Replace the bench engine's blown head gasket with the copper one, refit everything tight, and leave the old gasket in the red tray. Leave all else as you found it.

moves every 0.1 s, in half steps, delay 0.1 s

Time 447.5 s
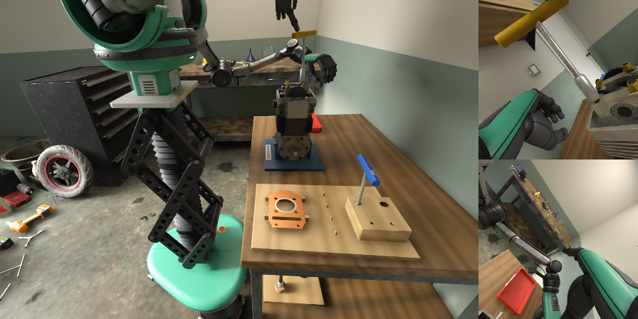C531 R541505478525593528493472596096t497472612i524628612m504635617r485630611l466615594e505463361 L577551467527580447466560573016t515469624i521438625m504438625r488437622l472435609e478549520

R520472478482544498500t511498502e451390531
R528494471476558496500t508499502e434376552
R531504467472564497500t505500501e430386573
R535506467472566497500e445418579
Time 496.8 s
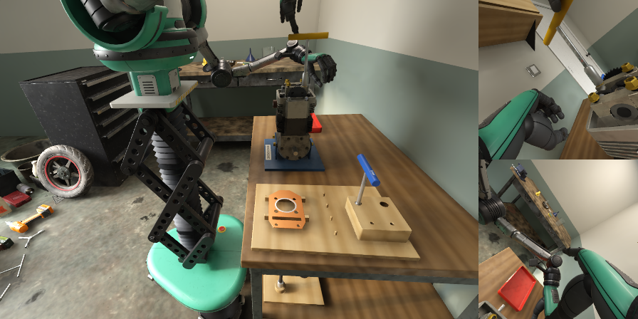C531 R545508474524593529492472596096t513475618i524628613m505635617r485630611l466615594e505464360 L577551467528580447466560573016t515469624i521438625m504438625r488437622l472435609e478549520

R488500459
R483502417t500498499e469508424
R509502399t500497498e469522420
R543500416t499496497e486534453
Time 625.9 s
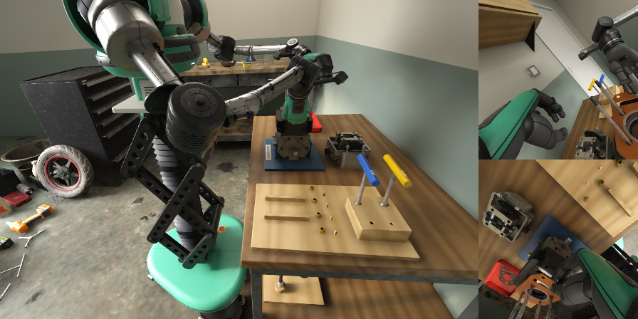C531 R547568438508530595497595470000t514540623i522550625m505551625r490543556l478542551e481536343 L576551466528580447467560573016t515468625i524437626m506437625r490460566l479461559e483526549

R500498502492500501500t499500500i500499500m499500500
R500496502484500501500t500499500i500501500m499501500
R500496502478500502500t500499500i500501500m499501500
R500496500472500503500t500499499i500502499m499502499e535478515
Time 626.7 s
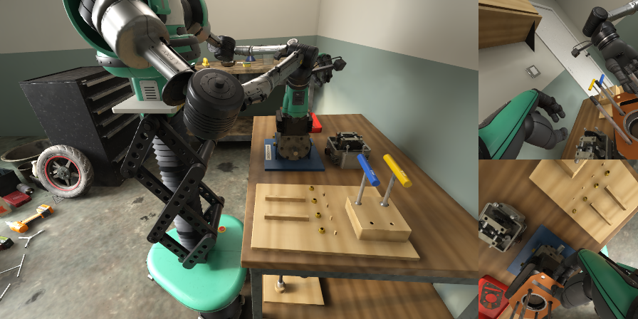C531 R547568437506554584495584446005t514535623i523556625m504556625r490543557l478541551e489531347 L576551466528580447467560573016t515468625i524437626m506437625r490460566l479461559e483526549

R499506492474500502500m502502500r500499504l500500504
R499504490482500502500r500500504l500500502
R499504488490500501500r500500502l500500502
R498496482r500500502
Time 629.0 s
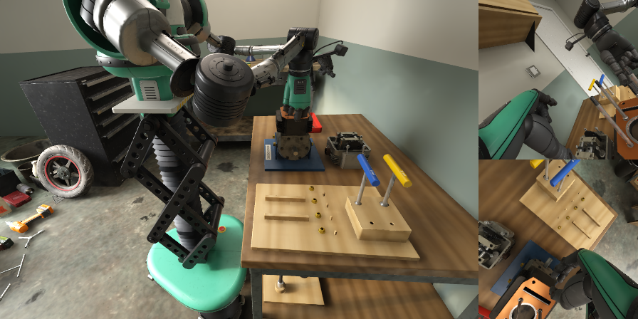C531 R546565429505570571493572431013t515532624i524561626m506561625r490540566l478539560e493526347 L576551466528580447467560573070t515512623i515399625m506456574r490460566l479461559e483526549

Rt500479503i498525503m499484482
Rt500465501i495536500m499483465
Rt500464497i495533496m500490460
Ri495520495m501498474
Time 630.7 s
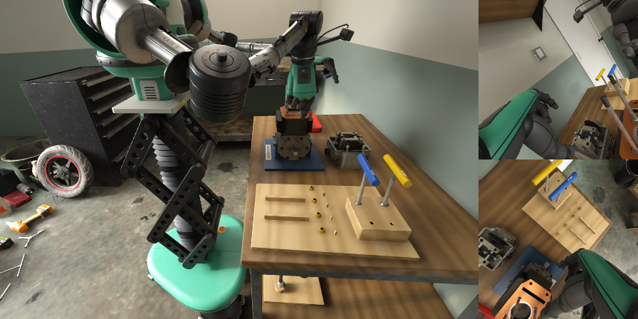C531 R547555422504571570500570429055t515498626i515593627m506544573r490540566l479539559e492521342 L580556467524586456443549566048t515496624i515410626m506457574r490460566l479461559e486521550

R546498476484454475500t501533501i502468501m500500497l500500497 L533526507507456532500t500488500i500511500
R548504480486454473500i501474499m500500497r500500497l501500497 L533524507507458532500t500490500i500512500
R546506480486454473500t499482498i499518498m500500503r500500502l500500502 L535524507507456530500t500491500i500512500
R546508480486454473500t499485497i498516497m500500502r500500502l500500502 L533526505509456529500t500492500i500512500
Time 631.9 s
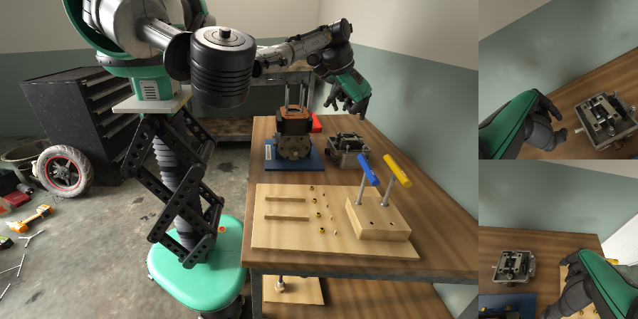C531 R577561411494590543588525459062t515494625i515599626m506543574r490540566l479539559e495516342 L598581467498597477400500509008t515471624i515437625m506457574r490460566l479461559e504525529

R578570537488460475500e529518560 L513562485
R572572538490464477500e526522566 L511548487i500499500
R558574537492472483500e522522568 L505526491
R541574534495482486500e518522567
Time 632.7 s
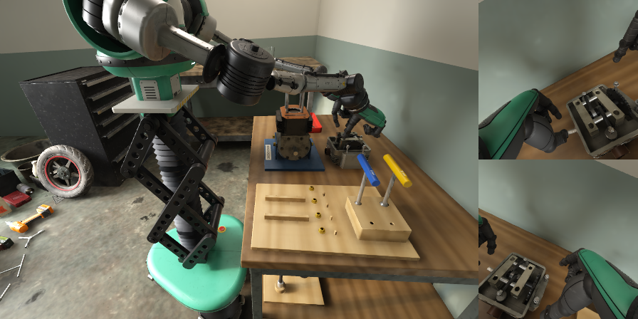C531 R599589424501595531600501492062t515494625i515599626m506543574r490540566l479539559e503523366 L601595464499597477400501509011t515472624i515435625m506457575r490460566l479461560e506529521

R500500500
R498500500500500500500
hold
hold
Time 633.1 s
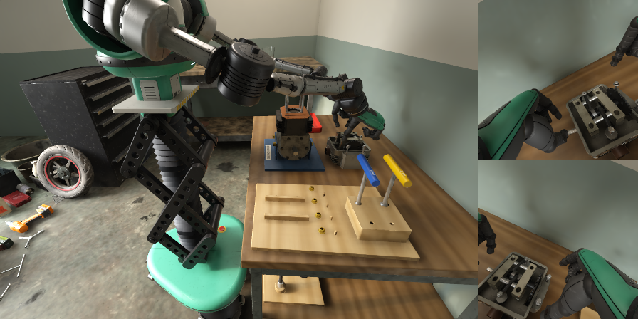C531 R599589424502595531600501492062t515494625i515599626m506543574r490540566l479539559e503524366 L601595464499597477400501509011t515472624i515435625m506457575r490460566l479461560e506529521

R500504502e492522505 L500504500e496514496
R500518502e481562516 L500518498e487550485
R498538500e474596526 L498536498e480582476
R498540498e473602531 L498542500502500502500e478592474
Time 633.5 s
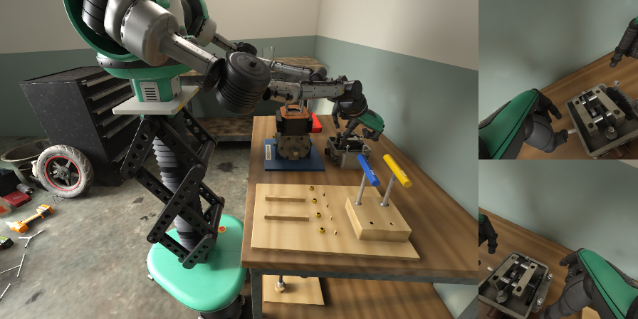C531 R599593425501595532600501492062t515494625i515599626m506543574r490540566l479539559e500534369 L601598464498597477400501509011t515472624i515435625m506457575r490460566l479461560e504538518

R500526500e477584532 L500528500502500500500e480576474
R502508500e481552532 Le484550475
Re490522521
hold
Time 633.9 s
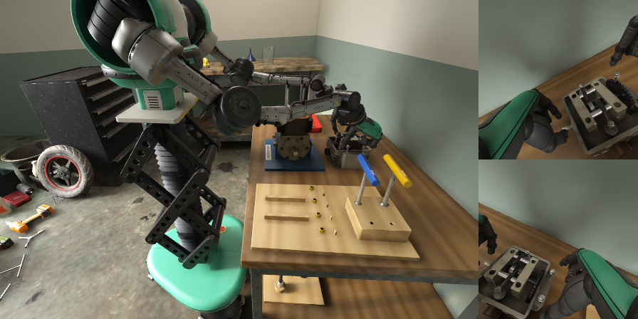C531 R600596424502595532600501492062t515494625i515599626m506543574r490540566l479539559e497546375 L602602464499597477400501509011t515472624i515435625m506457575r490460566l479461560e501549513

R498500500 L498500500
hold
hold
R500514500 L500512498
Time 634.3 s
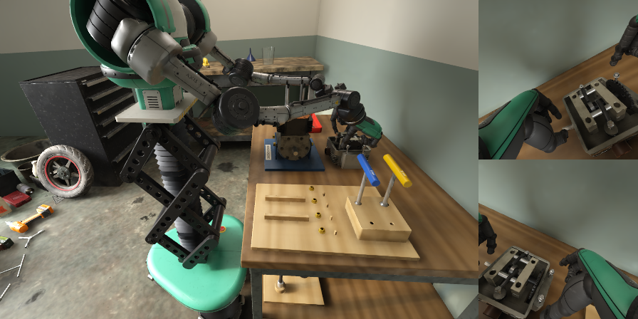C531 R600596424502595532600501492062t515494625i515599626m506543574r490540566l479539559e497546375 L601602464499597478400501509011t515472624i515435625m506457575r490460566l479461560e501548513

R498532502 L500530498498500502500
R497546506502500500500 L500544496
R499550508 L502548496498500502500
R499546508502500500500 L502544496
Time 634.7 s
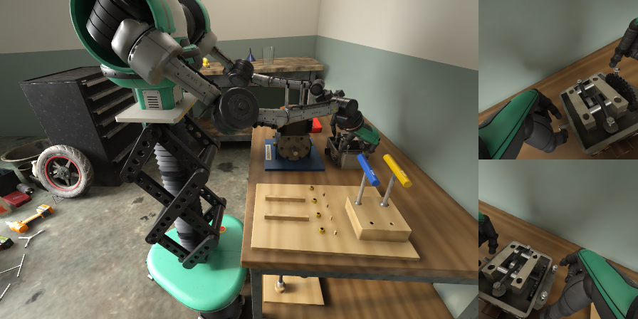C531 R599604425502595532600501492062t515494625i515599626m506543574r490540566l479539559e496546378 L601609463497597477400499509011t515472624i515435625m506457575r490460566l479461560e501549510

R501538506 L500536496
R501530506 L500530496
R499526506 L498526496
R498518504 L500518498
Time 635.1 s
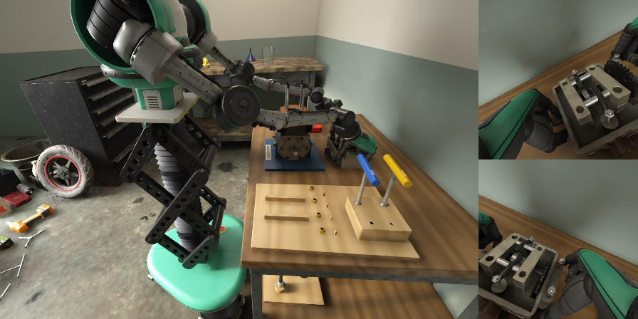C531 R599611427502594533600501492062t515494625i515599626m506543574r490540566l479539559e497546381 L602616462497597476400499509011t515472624i515435625m506457575r490460566l479461560e502549507

L500508498
hold
R500500498
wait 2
R501498506 L498504498
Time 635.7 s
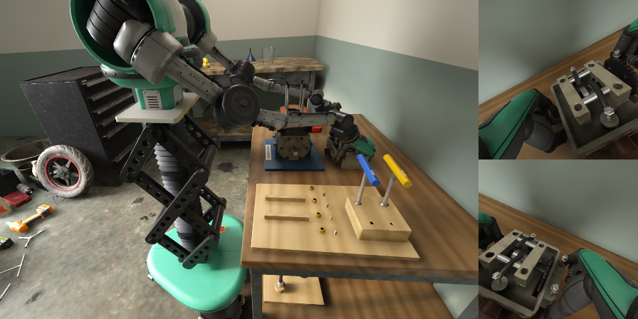C531 R599612427502594533600501492062t515494625i515599626m506543574r490540566l479539559e497546382 L602617462497597476400499509011t515472624i515435625m506457574r490460566l479461560e502549506

R501496512
R501496512
hold
L498504498m500500502
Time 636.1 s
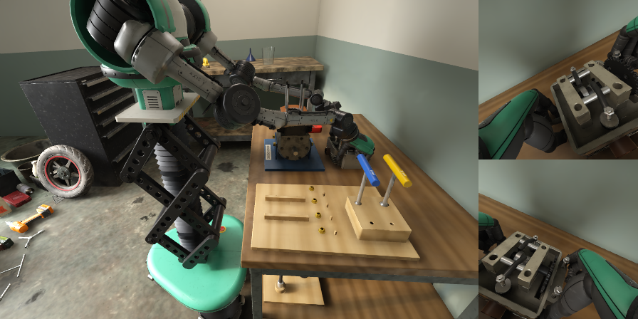C531 R599611428502594533600501492062t515494625i515599626m506543574r490540566l479539559e497546383 L602617462497597476400500509011t515472624i515435625m506457573r490460566l479461560e502550506

Ri500500499
Ri500500499
Rt500504500i500503499 Lt500496500i500505500m500500501
hold
Lt500496500i501506500
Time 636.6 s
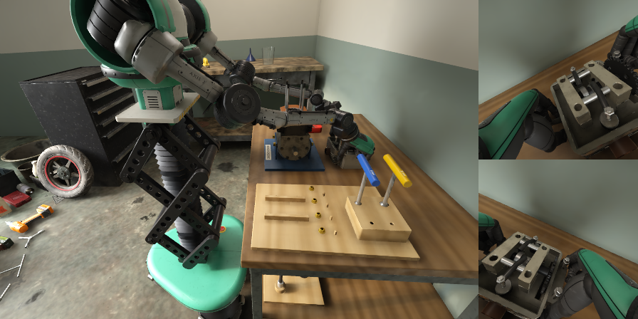C531 R600611428502594533600501492059t515497625i515599626m506543574r490540566l479539559e497545383 L602617462497597476400500509008t515470624i515437626m507457573r490460566l479461560e502550506

Rt500503499 Lt500497500i501506500
Rt500503500 Lt500497500i501505500
Rt500504500 Lt500497500i501506500
Rt500505500 Lt500497501i501506500
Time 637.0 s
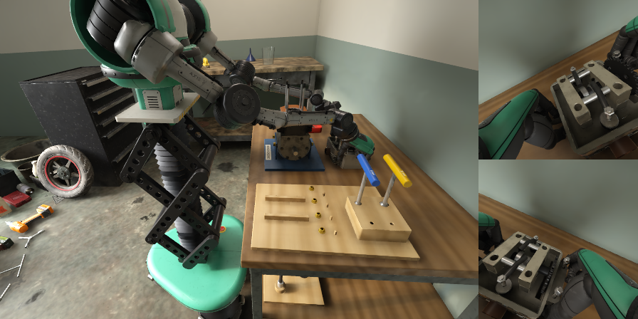C531 R599611428502594533600501492055t515501625i515600625m506543574r490540566l479539559e497546383 L602617462497597476400500509000t515465624i516445626m507457573r490460566l479461560e502550506

Lt500496500
Rt500508501i500493502 Lt500495500i500503499
Rt501527499i501472503m500500497r500501498l500500498 Lt500494500
Rt503545492i503453499r500500497l501500497
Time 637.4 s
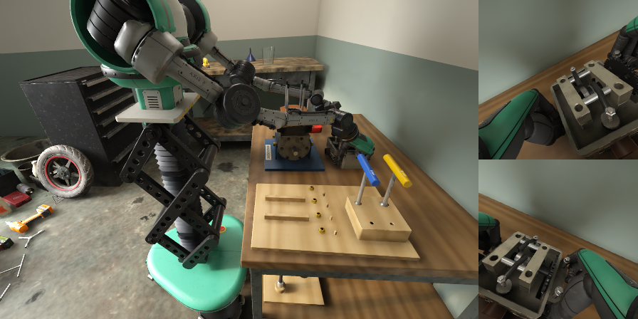C531 R599611428502594533600501492052t515503625i515598626m506543574r490540566l479539559e497546383 L602617462497597476400500509000t515461624i517446626m507457573r490460566l479461560e502549506

Rt504552488i503451496m500500497r500500497 Lt501492497i502511496m500500501
Rt504556487i503456495m500500497r500500497l501501497 Lt503474487i505528486m500500499r500500497l500500498
Rt504553489m500500497r500500497 Lt506460475i509541472m500500497l501500497
Ri503458495m500500497r500500497l500500498 Lt507456471i510543468m500500497r500500497
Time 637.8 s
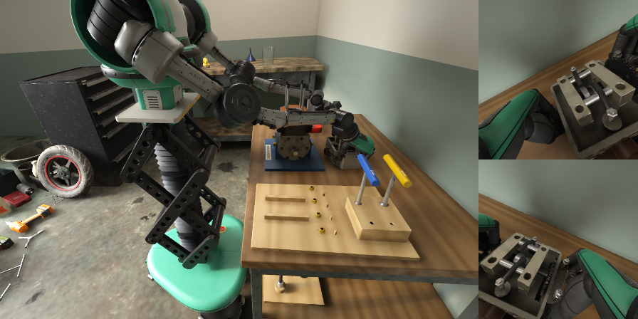C531 R599611428501594533600501492048t515503625i515587628m506544569r490540561l479540555e497545383 L602617462497597477400499509000t515459624i517451625m507456571r490460564l479461558e502550506

Ri503461495m500500497r500500497l500500498 Li510541469m500500497r500500497l501499497
Lt509458472m500500497r500500497
Rm500500497r500501498l500501498 Lt509460473i510542468m500500497r500500497l500500498
Lm500500497r500500497l500500498
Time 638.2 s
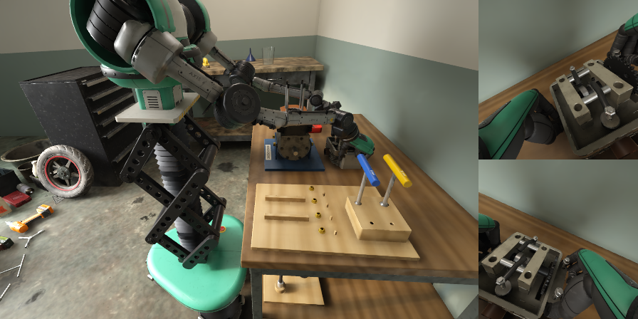C531 R599611428501594533600502492047t515503625i515588628m506544566r490540558l479540553e497545383 L601617462497597476400499509000t513457623i517450625m507456567r490460561l479460555e502550506

Lm500500497l500500498
Rm500501498r499501499l500501499 Li510543468m500500497r500499497l500499498
Lm500499498l500499498
hold
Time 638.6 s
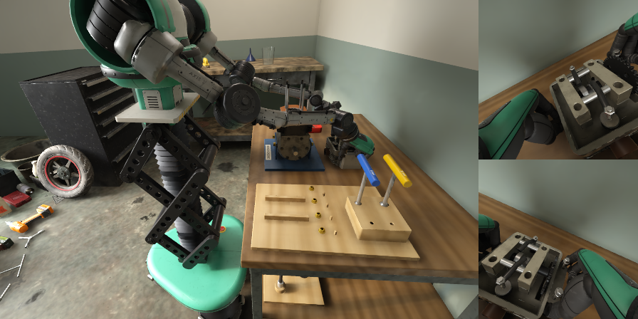C531 R599611428501594533600502492048t515503625i515588628m506545563r490542557l478542551e497545383 L601617462497597476400499509000t513457623i517450625m507456564r490459557l478459552e502550506

Rt505552488r500501499 Lt510461474m500499499r499499499l500499499
hold
Lr500498499
R502500502
R502500504
L502498498
hold
hold
Lt510461474
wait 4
Li511543468
Lt511461474
hold
hold
R502490504 L502490498
R502482504 L502482498
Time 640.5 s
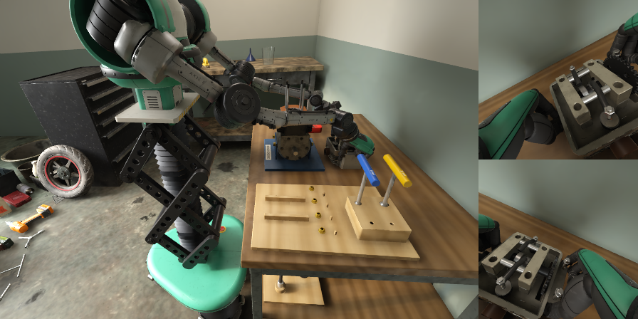C531 R599611428501594533600501492048t515503625i515588628m506545563r490542556l478542551e498545383 L601617462497597476400499509000t514457623i517450625m507455563r490457556l478458551e502550506

R502474504 L504474498t508461474
R500468504 L502468498
R498472502 L498472496
R496476500 L496476498
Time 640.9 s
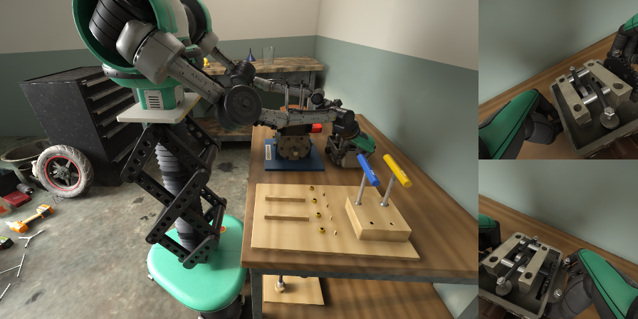C531 R600609429501595533600502492048t514504625i515589627m506545563r490542556l478542551e497546382 L602615462497597477400499509000t513456622i517449625m507455563r490457556l478458551e502550508

R498482500
Rt507552488i503461496r500501500
hold
hold
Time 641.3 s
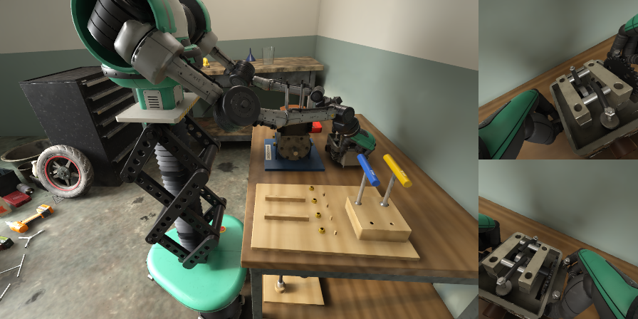C531 R600608429501594533600501492048t514504625i515589627m506545563r490543556l478542551e497546381 L602613462497597477400499509000t513456622i517449625m507455563r490457556l478458551e502550508

L498490498t509461474
hold
R498482500 L498482498
R496466502 L498466498500502500500
R494448503500502500500 L498450498
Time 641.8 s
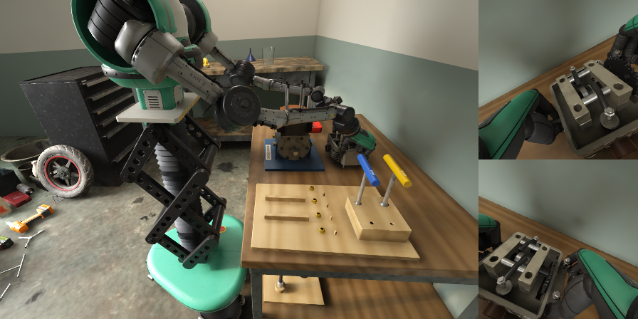C531 R600607429501594533600501492048t515504625i514589627m506545563r490543556l478542551e497546381 L602613462497597476400499509000t513456622i517449625m507455563r490457556l478458551e502550508

R494438503 L496440498500504500500
R494426501498502500500 L496428496
R496412500 L498412498
R498400502 L498400498
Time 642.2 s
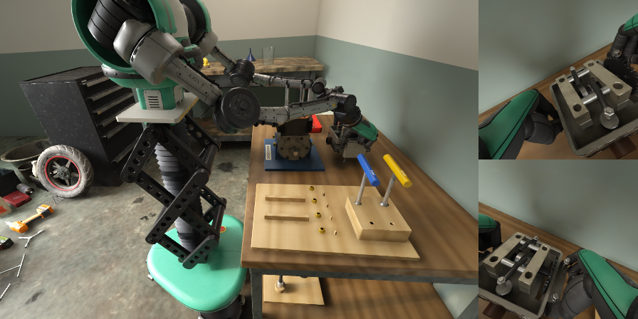C531 R599598429501595533600502491048t515504625i514589627m506545563r490543556l478542551e496546378 L602604462496597477401499510000t513456622i517449625m507455563r490457556l478458551e502548511

R498396500e514480481 L498396498
R496394502e515476483 L496394498
R492394503500500500500e515476485 L492394497498500500500
R486394503e513478489 L486394499
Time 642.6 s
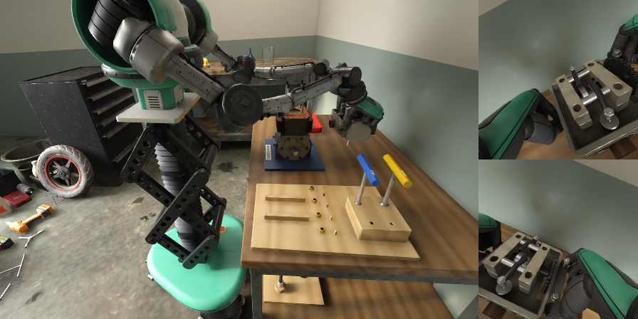C531 R599580429501595532600502491048t515504625i514589627m506545563r490543556l478542551e498543375 L602586462496597477401499511000t513456622i517449625m507455563r490457556l478458551e503545515

R478396506e511480489 L480396502
R473398508e513476483 L472398505
R467400511e516468474 L466400505
R465402509500500500500e514468475 L464400505
